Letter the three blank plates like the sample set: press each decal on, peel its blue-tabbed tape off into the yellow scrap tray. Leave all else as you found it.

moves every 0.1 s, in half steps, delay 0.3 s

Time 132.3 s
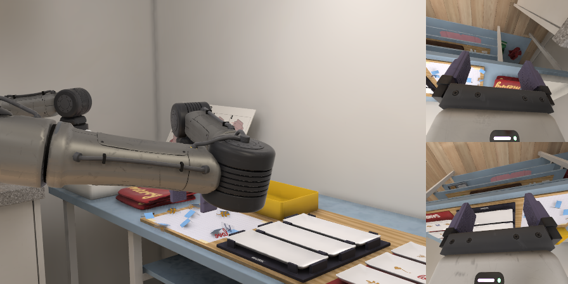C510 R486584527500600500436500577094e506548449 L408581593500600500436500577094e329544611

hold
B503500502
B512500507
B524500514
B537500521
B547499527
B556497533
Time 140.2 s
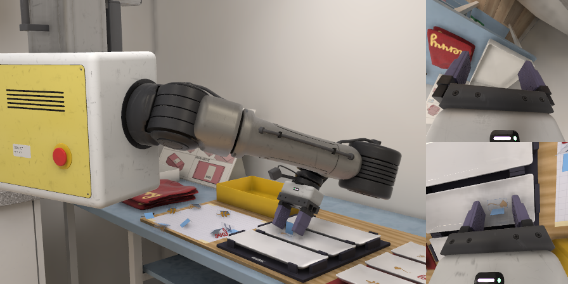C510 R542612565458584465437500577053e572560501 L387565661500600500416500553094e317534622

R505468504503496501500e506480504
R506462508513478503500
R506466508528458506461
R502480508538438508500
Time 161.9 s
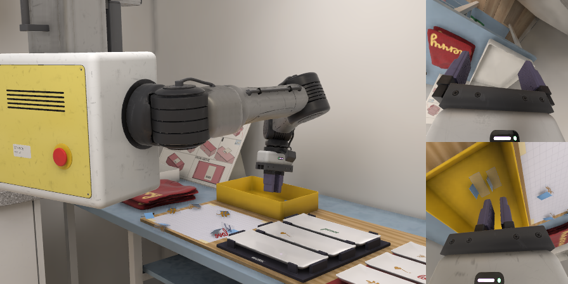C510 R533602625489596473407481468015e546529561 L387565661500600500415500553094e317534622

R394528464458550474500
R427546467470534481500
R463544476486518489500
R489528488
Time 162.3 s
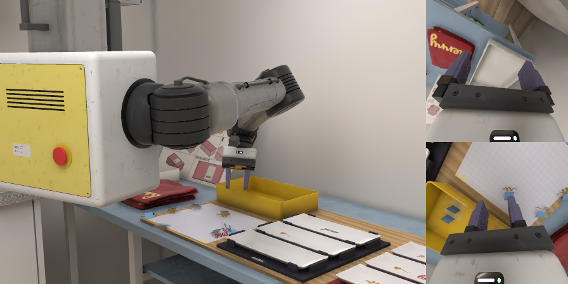C510 R508602619489584447401496515049e533529571 L387565661500600500416500553094e317534622

R500514496
R500504500
hold
hold
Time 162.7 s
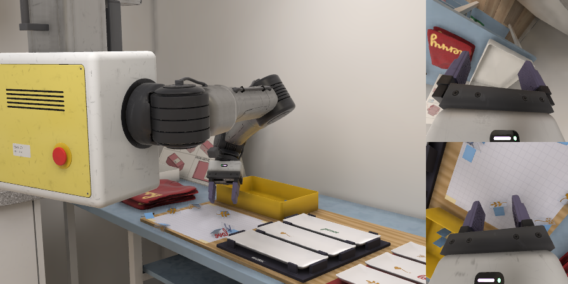C510 R504608615488581442403502523054e531533573 L387565661500600500416500554094e317534622

R501512497501502502500
R502526495500502504500
R500536491499502503500
R497532490
R497520495
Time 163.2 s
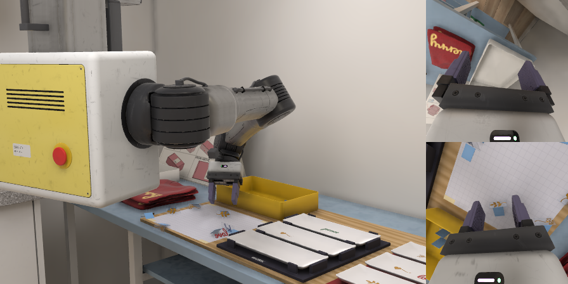C510 R503609615488581443403501523054e531534573 L387565661500600500416500553094e317534622

hold
hold
R500500500501500502484
hold
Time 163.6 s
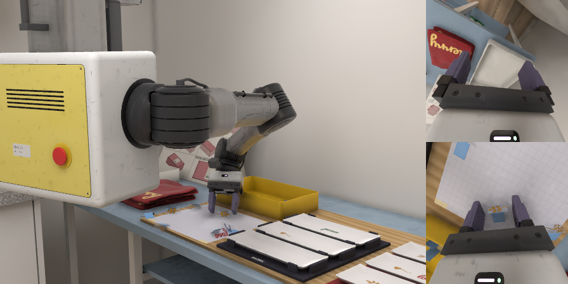C510 R503615614486581442403500524054e532538572 L387565661500600500415500553094e317534622

R501500497500500500500
Re498492501
R500500500
hold
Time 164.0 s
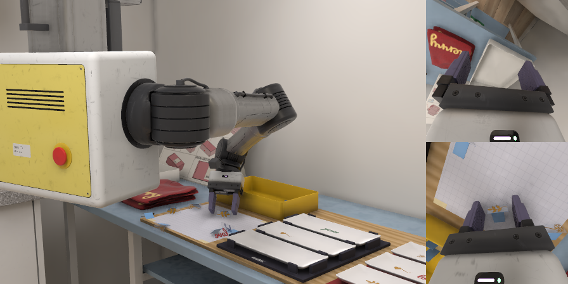C510 R503615614486581443403500524054e532538572 L387565661500600500416500553094e317534622

hold
R500500500500500500497
hold
hold
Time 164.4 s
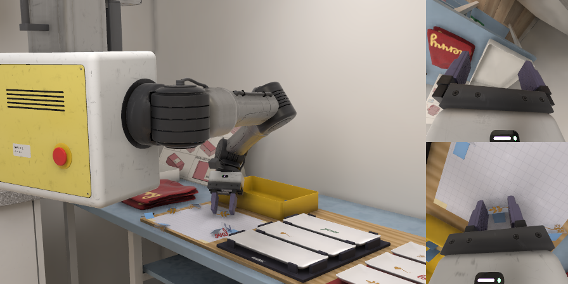C510 R503615614486581443403500524039e532538572 L387565661500600500416500553094e317534622

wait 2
R501486497501498502500
R503470492503494505500
R511456472508476521500
R517456449515456537500
R524466432519440551500e583474433
R524480423522432556500e582490427
R523488421525430557500e580500419
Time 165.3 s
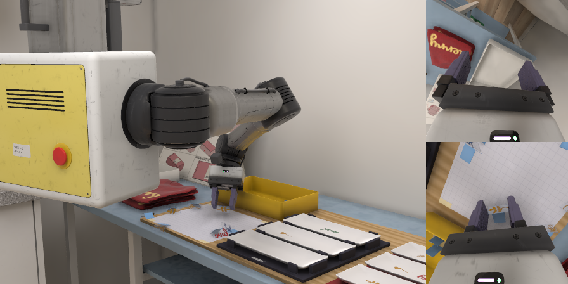C510 R504610611485581444402494517039e536534570 L387565661500600500416500553094e317534622

R524494420527428558500e575510415
R524498420528428555500e566516415
R526502419530428554500e563518407
R524502420533428553500
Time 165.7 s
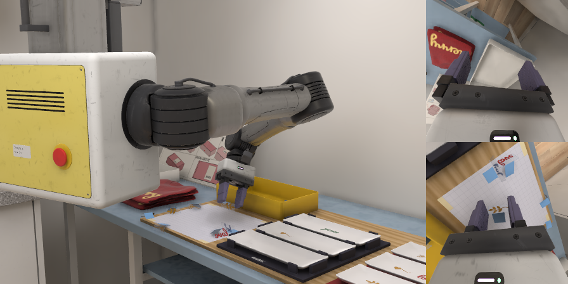C510 R508605596479583449414459469039e553531555 L387565661500600500416500553094e317534622

R524502420535428552500
R524502420536426549500
R525502422535428547500e534518404
R524504423537428546500e529512402
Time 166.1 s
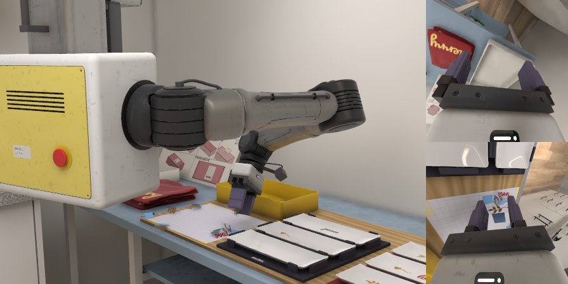C510 R514605580471584455462447425039e566534536 L387565661500600500416500553094e317534622

R525510425539430545500
R522516428538434539500
R518522439532444533500
R511528461523462522500
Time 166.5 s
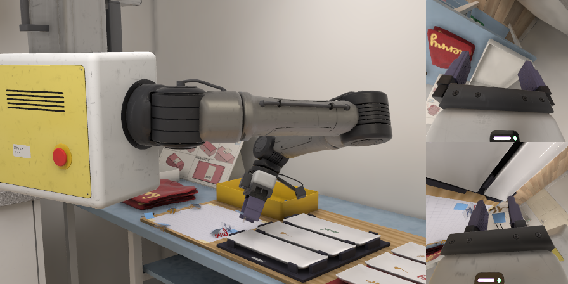C510 R519605563464584460522467408039e574538515 L387565661500600500415500553094e317534622

R507530478514480513514
R503520492505492504500
hold
R501500502500500500500
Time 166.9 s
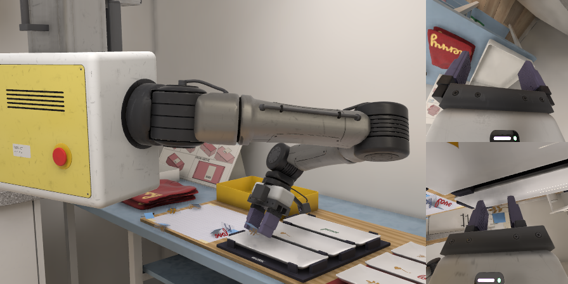C510 R522610550458584465562498422039e576543498 L387565661500600500416500553094e317534622

hold
hold
R500496500
R501484502
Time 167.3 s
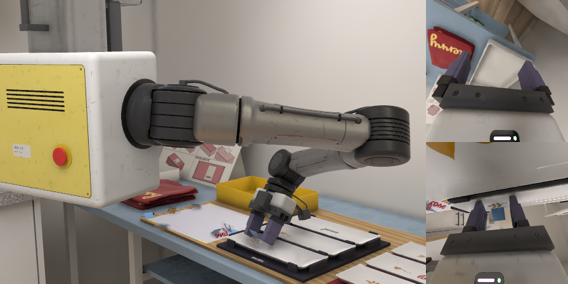C510 R523612550458584465564500423053e576543497 L387565661500600500415500553094e317534622

R505470504499502498500
R506464508494520488500
R505468509489542474461e503474496
R502480508485562463500e502474499
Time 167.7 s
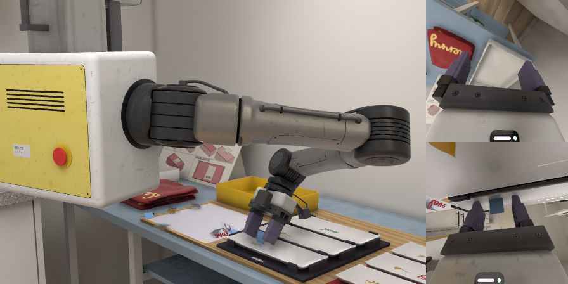C510 R523610550458584465563500423053e576542497 L387565661500600500416500553094e317534622

R499492507483574457500e504476498
R499500507485582458500e500486500
R497502508488586459500
R499502507490586463500
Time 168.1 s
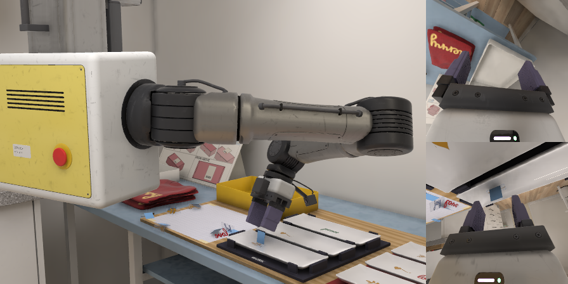C510 R524604552465589471534483407045e576537497 L387565661500600500416500553094e317534622

R499504507493586463500
R498504505495584469500e500490504
R497506504499576471500
R499506503499556480500
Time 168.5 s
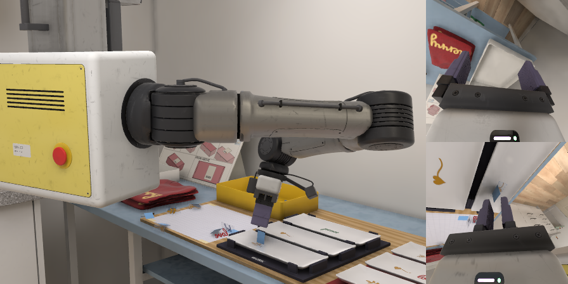C510 R523605553477595481470474408014e576536496 L387565661500600500416500553094e317534622

R499508503501536488500
R499506503500518496500
R500502500
hold
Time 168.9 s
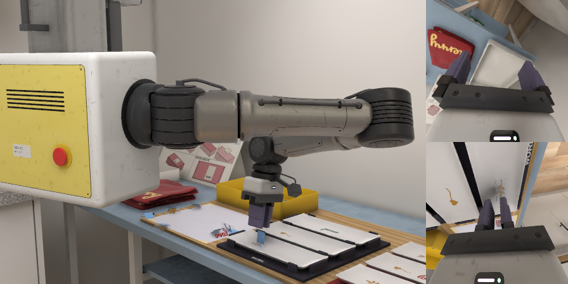C510 R523606554486598488430482431014e576535497 L387565661500600500416500553094e317534622

hold
R498510496
R495522494
R495530494
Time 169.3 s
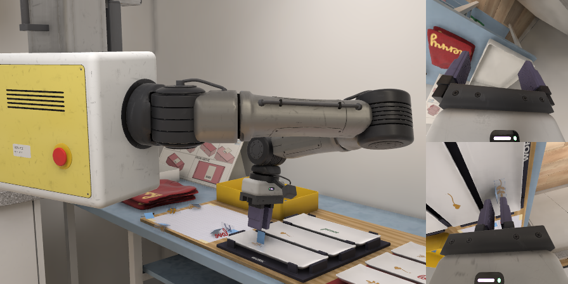C510 R523606554487599489424484437014e576536498 L387565661500600500416500553094e317534622

R495528496
R499516498
R499506498
hold
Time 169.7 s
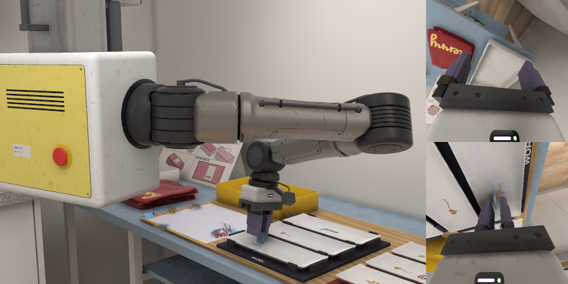C510 R522611553487599489424484437014e576538498 L387565661500600500416500553094e317534622

R500500500500500500485
hold
hold
hold
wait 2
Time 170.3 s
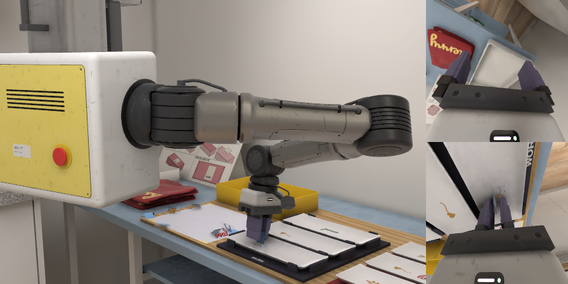C510 R522612553487599489424483437014e576539498 L387565661500600500416500553094e317534622

hold
hold
R501498502502502499500
hold
R500498504503500496500
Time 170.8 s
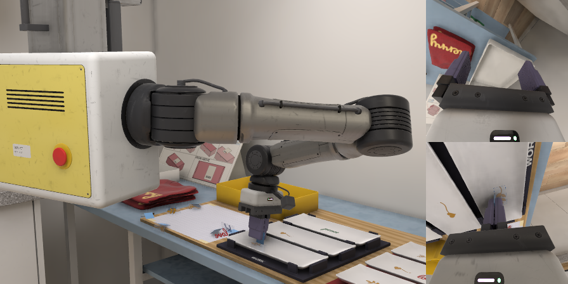C510 R522612553487599489424483437000e576539498 L387565661500600500416500553094e317534622

R500500504503500496500
R499502503
R500506500
R500508500
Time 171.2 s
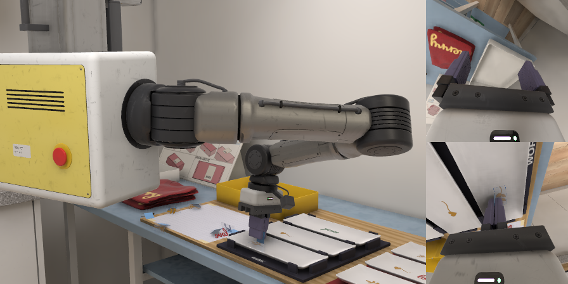C510 R522612554489599491423486437000e576539498 L387565661500600500416500553094e317534622

R500508500
hold
R500506500
R500494500
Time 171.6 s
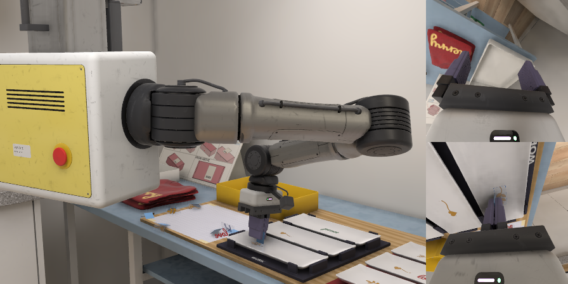C510 R522612554489599491423486438000e576539499 L388565661500600500416500553094e317534622

R502476504
R508460521
R516456541
R525464562
R531474578e493480553
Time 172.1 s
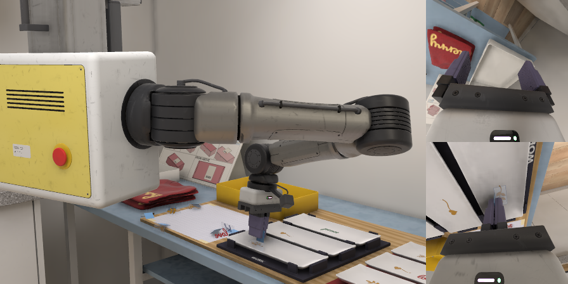C510 R522610554489599491423486438000e576538498 L387565661500600500416500553094e317534622

R539482599e491482565
R546484618e484490580
R551484627e480494584
R551486627e476496589
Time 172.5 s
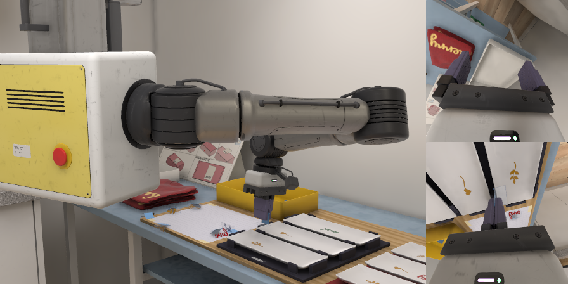C510 R527603565489599491423486438000e576534504 L387565661500600500416500553094e317534622

R552488628e468498592
R552490628
R552492628
R550496625
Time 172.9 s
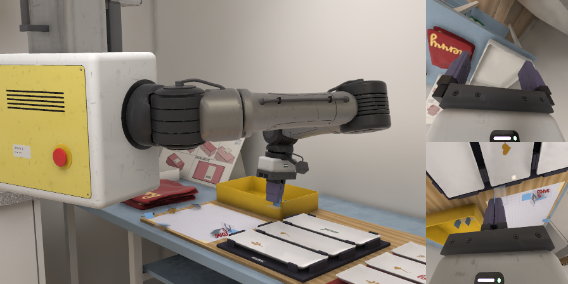C510 R538599594489599491423486438000e570532526 L387565661500600500415500553094e318534622

R545510614
R538528597e431528593
R526556565e440536571
R515576535501498497500
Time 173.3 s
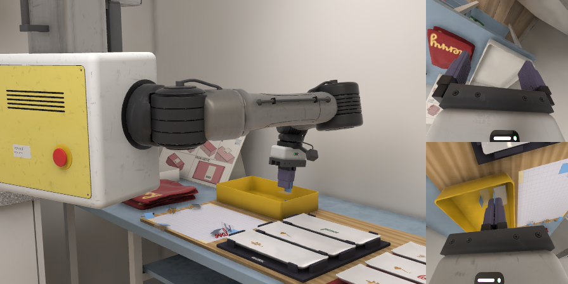C510 R549598620489599491423485438000e559536547 L387565661500600500416500553094e318534622

R508574512
R504554503
R502526499
R500510500
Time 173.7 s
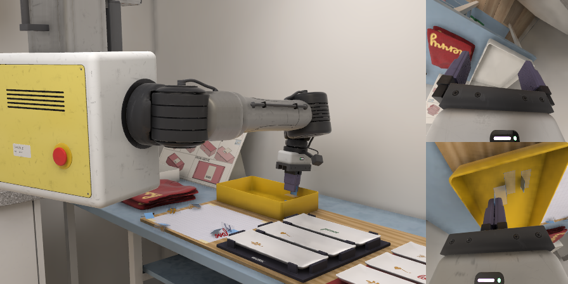C510 R554607631489599491424485437000e550542557 L387565661500600500415500553094e318534622

hold
hold
R500500500500500500515
hold
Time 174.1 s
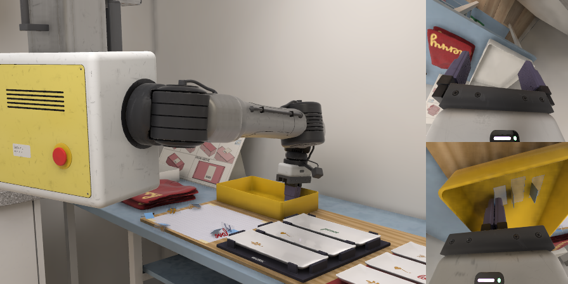C510 R554614632490599491424486437000e548546558 L387565661500600500416500553094e317534622

hold
hold
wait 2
R500498500
R503484501
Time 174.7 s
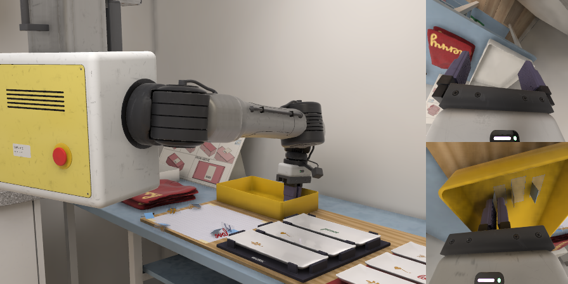C510 R554614632489599491424486437011e548546558 L387565661500600500416500553094e317534622

R502466504
R495436507496506500500
R478418509491512500539
R433432509481528498500e480458522
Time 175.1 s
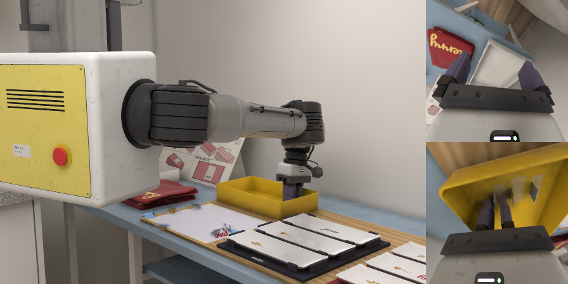C510 R554613632489599491424486437015e548546558 L387565661500600500416500553094e317534622

R389464507471542497500e459472539
R360490506465550493500
R357500505465550489500
R359504505464550487500
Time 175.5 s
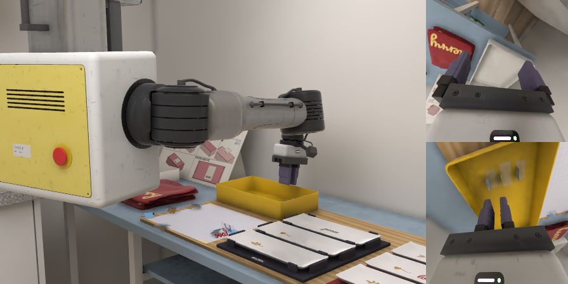C510 R549599633489598486418483446015e547538560 L388565661500600500416500553094e317534622

R360506504463550485500
R360508504465548484500e403516552
R362514503466546481500e394524547
R376526498468540481500e390534540
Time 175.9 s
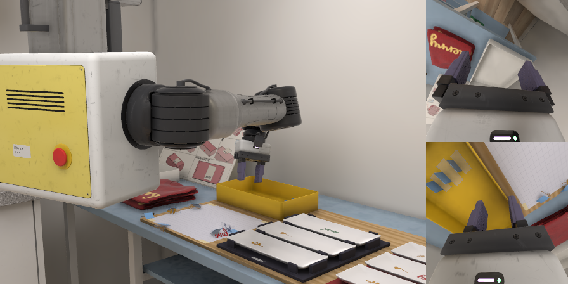C510 R517598635487592464403481487051e529539573 L387565661500600500416500553094e318534622

R393538492471534483500e401540526
R429540489483522488500
R466536490492510493500
R493520495
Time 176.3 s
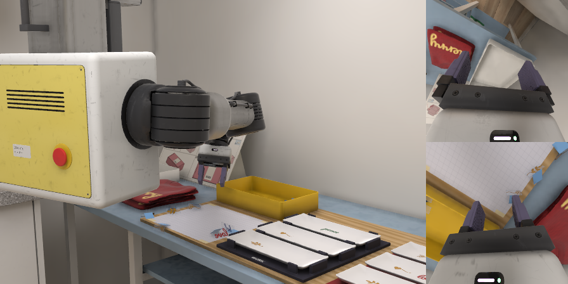C510 R492601635485585449402493518054e513544580 L387565661500600500415500553094e318534622

R499508498
hold
hold
R503514496501502502500
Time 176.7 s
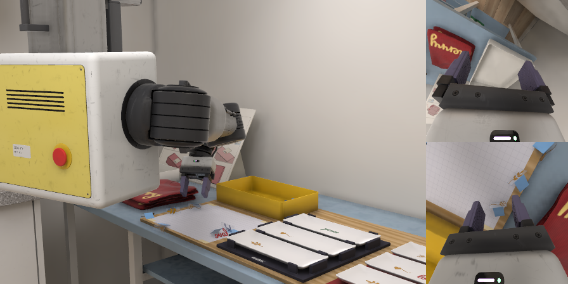C510 R482608633484581443404501528054e503549582 L387565661500600500416500553094e318534622

R502528495501504502500
R501534493
R498530492
R499520494
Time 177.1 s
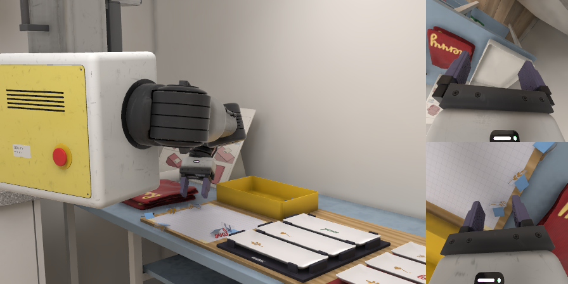C510 R483609633484581444404500528054e504549582 L387565661500600500416500553094e317534622

hold
hold
R500500500500500500484
hold
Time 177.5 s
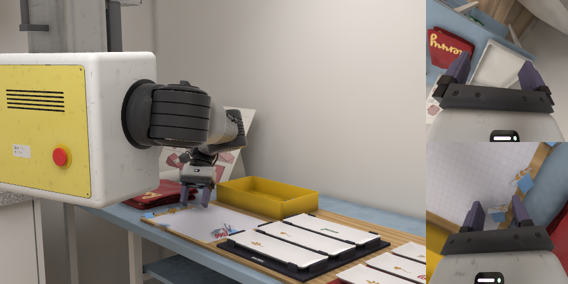C510 R482615632483581444404500530054e505553581 L387565661500600500416500553094e317534622

hold
hold
hold
hold
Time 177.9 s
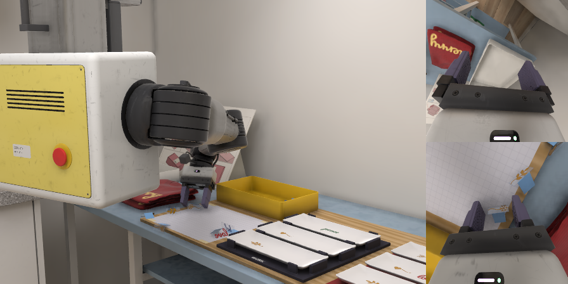C510 R483615632483581444404500530051e505553581 L387565661500600500416500553094e317534622

R500500500500500500497
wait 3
R502484499
R506468495502496504500
R527456482505486513500
R548456467510472524500e600462472
R569466451514462531500e617466456
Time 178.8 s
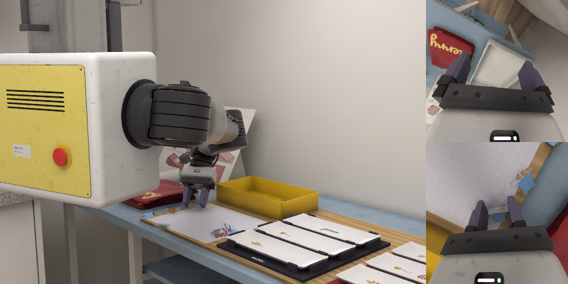C510 R482614632483581444404500530039e505553581 L387565661500600500416500553094e317534622

R580478441517454538500e619478444
R593490430518446545500e620492428
R602494423523438549500
R609498418525434550500
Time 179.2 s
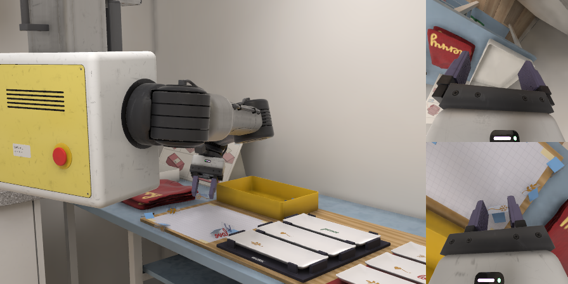C510 R491606626481582446402485512039e524545576 L387565661500600500416500553094e317534622

R610500417527434549500
R609502418529434548500e587506397
R608502421531432547500e575500397
R608502421531432547500e565500398
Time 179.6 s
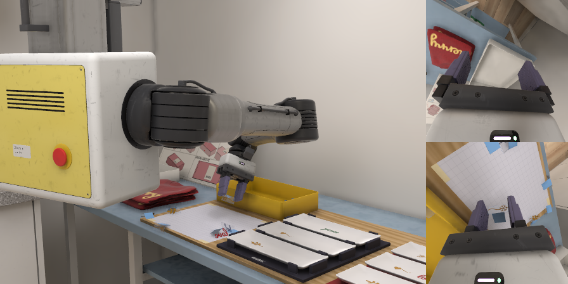C510 R511604610475583450416456468039e548545558 L387565661500600500416500553094e317534622

R609502420532432545500
R609500418533432544500
R609500418535432543500
R609502418535432543500e530498404
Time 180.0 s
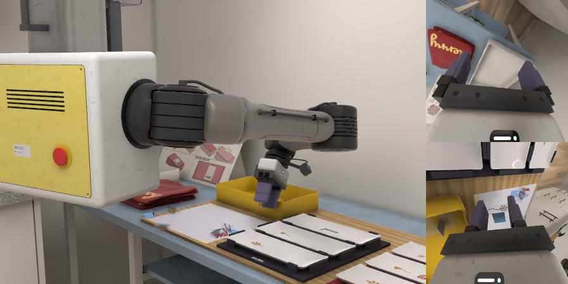C510 R536605591468584456466447422039e567546531 L387565661500600500416500554094e317534622

R606502421536434540500e523496417
R595504431533440535500e516496429
R580510441531448529500
R567516450526456525500
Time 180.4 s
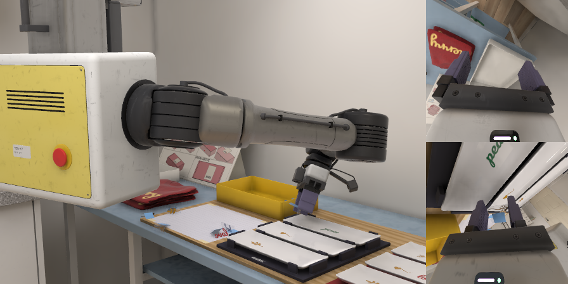C510 R556605576464584460515463408039e572547515 L387565661500600500415500553094e317534622

R555522458522464520500
R536528473513476512500
R518530486507488505514
R505520497
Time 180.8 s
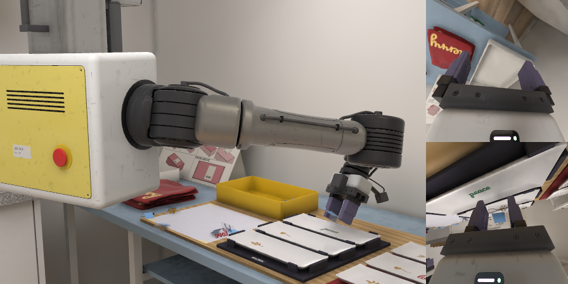C510 R573607563459584464554491416039e575547503 L387565661500600500416500553094e317534622

R502508499
hold
hold
hold
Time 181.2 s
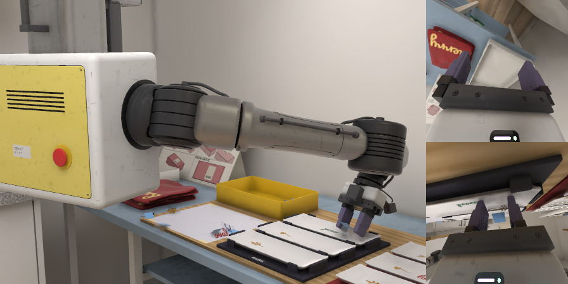C510 R578612559458584465563500422039e575549501 L387565661500600500415500553094e318534622

R500498500
R502484504
R505468504499502498500
R505462506494520488500
